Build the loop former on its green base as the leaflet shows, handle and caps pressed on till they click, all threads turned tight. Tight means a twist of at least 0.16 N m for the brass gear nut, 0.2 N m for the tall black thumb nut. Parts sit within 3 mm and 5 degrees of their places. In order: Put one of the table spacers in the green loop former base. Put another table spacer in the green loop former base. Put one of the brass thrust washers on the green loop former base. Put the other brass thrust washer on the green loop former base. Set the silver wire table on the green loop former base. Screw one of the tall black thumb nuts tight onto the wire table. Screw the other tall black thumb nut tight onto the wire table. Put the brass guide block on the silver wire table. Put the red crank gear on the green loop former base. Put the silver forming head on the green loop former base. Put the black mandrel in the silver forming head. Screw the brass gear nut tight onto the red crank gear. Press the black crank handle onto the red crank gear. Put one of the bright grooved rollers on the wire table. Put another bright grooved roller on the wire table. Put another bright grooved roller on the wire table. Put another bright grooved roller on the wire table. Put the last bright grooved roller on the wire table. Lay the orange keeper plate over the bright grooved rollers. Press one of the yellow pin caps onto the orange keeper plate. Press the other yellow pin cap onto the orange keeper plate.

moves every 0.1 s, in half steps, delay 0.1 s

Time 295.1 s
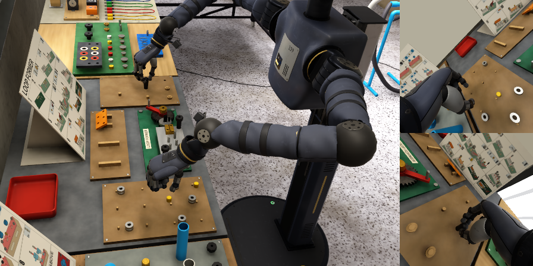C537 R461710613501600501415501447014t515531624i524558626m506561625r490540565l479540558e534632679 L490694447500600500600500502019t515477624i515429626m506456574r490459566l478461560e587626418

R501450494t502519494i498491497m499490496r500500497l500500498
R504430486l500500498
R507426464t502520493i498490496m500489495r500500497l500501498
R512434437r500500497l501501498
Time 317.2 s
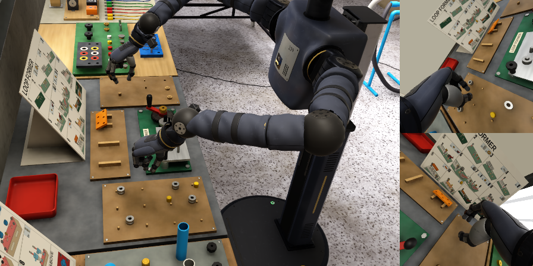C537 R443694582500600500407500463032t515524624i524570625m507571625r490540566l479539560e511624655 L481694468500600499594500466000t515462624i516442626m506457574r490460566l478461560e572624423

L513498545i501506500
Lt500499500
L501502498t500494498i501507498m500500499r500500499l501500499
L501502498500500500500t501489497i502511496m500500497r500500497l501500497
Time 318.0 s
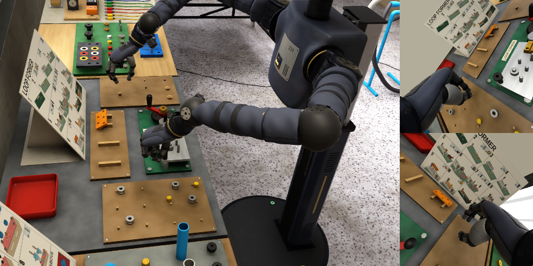C537 R443694582500600500407500463032t515524624i524570625m507571625r490540566l479539560e511624655 L483694476500600500596500470000t515458624i516447626m506456570r490460562l479461556e570623424

L485510463500496500500t500513500i499488500m500500503r500500502l500500502
L481514444500492500500t500519500i499483500m500500504r500499504l500500503
L475518431500490500500t500517500i499485500m500500502l500500502
L469520419500490500500m500500502r500500502l500500502
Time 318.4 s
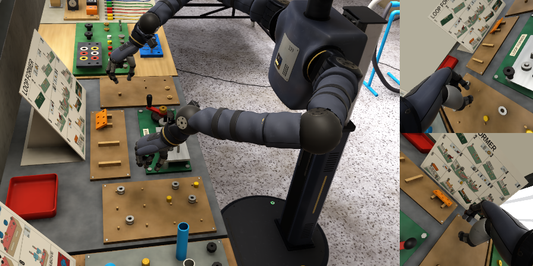C537 R443694582500600500407500463032t515524624i524570625m507571625r490540566l479539560e511624655 L480696467500600500597500474011t515472624i516434626m506456573r490460565l479461558e570624424

L467522414500490500500
L467526414499490502500t500501500e490514502
L470530422499490502500e485516504
L476534435498492499500e487518505
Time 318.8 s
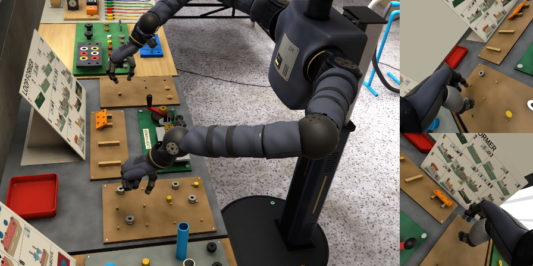C537 R443694582500600500407500463032t515524624i524570625m507571625r490540566l479539560e511624655 L473701449500600500598500481020t515478624i515429626m506457574r490460566l479461560e570627424

L480536450500494500500e484518506
L487536468499496502500e487516505
L496532483
L500518496
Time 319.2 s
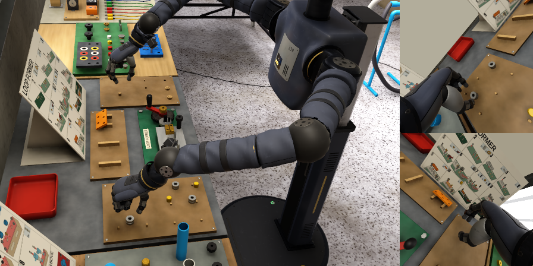C537 R443694582500600500407500463032t515524624i524570625m507571625r490540566l479539560e511624655 L469709440500600500599500485020t515478624i515429626m506457574r490460566l479461560e566631425

L498504499
hold
hold
L500510500
L500518500
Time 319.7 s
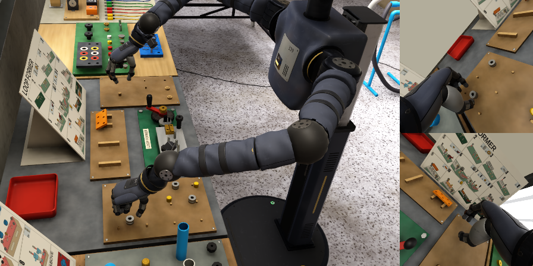C537 R443694582500600500407500463032t515524624i524570625m507571625r490540566l479539560e511624655 L469710440500600500599500485020t515478624i515429626m506457574r490460566l479461560e566633425

L502524501
L502524501t500499500
L500522500
L500518500
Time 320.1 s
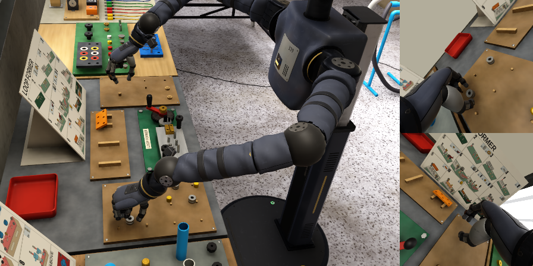C537 R443694582500600500407500463032t515524624i524570625m507571625r490540566l479539560e511624655 L469715440500600500599500485019t515477624i515429626m506457574r490460566l479461560e565635426

hold
hold
hold
Lt500496500i499505500
L500500500t500495500
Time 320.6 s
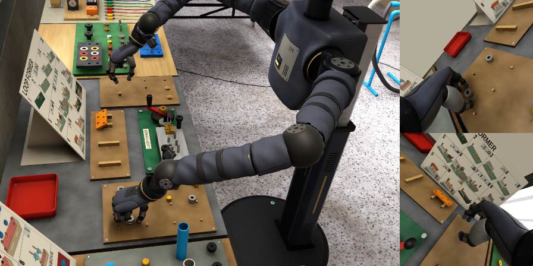C537 R443694582500600500407500463032t515524624i524570625m507571625r490540566l479539560e511624655 L469717440500600500599500485019t515477624i515429626m506457574r490460566l479461560e564636426

Li500506500
Lt500496500i501507500
Lt500496500i501506500
Lt500496500i501506500
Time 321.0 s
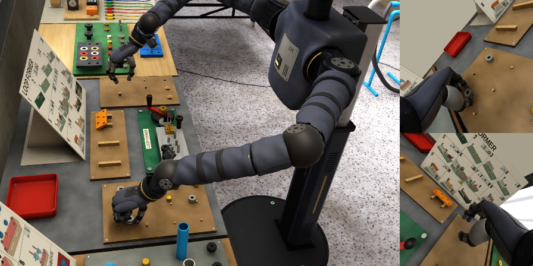C537 R443694582500600500407500463032t515524624i524570625m507571625r490540566l479539560e511624655 L469717440500600500599500485010t515472624i515436626m506457574r490460566l479461560e564636426

Lt500499500i500504499
Lt501495498i501508497m500500498r500500499l500500498
L500496500t501492497i501510496m500500497r500500497l501500497
L500480500t501490497i501508497m500500497
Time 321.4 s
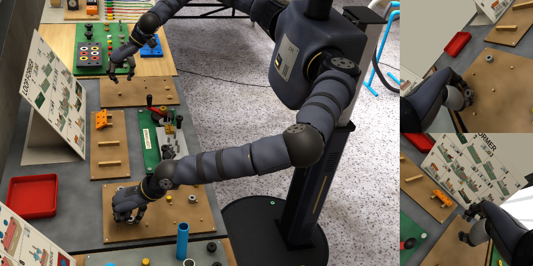C537 R443694582500600500407500463032t515524624i524570625m507571625r490540566l479539560e511624655 L469717440500600500599500485009t515472624i515439625m506456573r490460565l479461559e564636426

L502456501t501489498i501508498m500500497r500500497l501499497
L503430508t501490498m500500497r500500497
L507414520m500500497l500500498e516456494
L514414543i502510497m500500497r500500497l500500498
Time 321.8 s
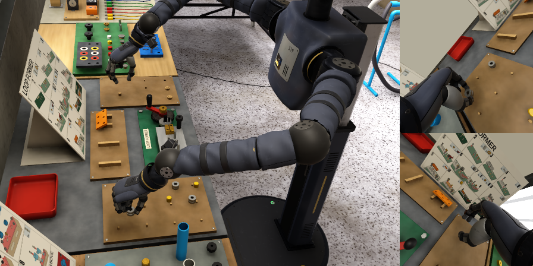C537 R443694582500600500407500463032t515524624i524570625m507571625r490540566l479539560e511624655 L469707441500600500599500485008t515471624i515439626m507456570r491460561l479460555e567632425

L523426569
L531454590501498498500m500500497r500500497l500499498
L535478600
L538496605m500500497r499499498l500499498
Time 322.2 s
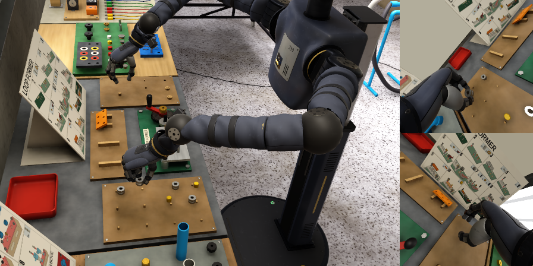C537 R443694582500600500407500463032t515524624i524570625m507571625r490540566l479539560e511624655 L475694456500600500599500486008t515471624i516439626m507456566r491460558l479460553e570624424

L537500607500498500500e483486510
L535500606e471486516
L537498607m500499498r500498499l500499499e465488520
L537498607
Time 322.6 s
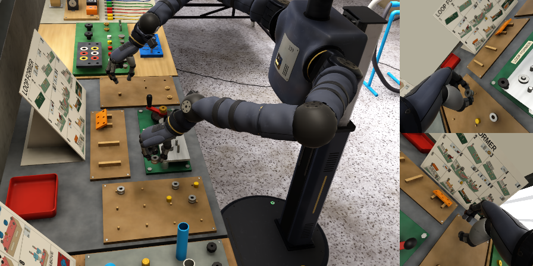C537 R443694582500600500407500463032t515524624i524570625m507571625r490540566l479539560e511624655 L484693482500600500599500487008t515471624i516439626m507456564r490459557l478459551e566621427

L537500607501498498500
L538502605
L536506603
L531514590e444504539
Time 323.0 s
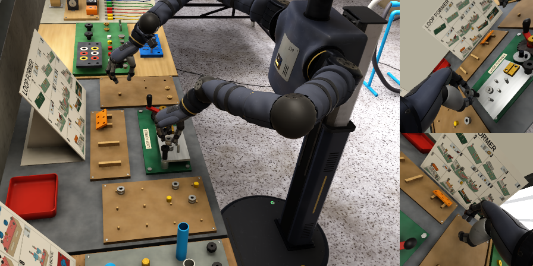C537 R443694582500600500407500463032t515524624i524570625m507571625r490540566l479539560e511624655 L491694501501600500599499488008t515471624i516439626m507455562r490458556l478458551e558621431

L525524574502498501500e449510537
L517530546
L509530524
L503520508
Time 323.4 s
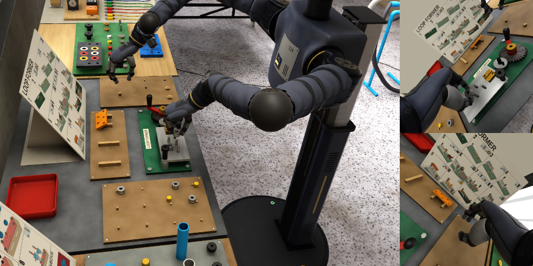C537 R443694582500600500407500463032t515524624i524570625m507571625r490540566l479539560e511624655 L496699515500600500599500489008t515471624i516439626m507455562r490458556l478458551e547623439

hold
hold
hold
L500500500
L501504498498500499500
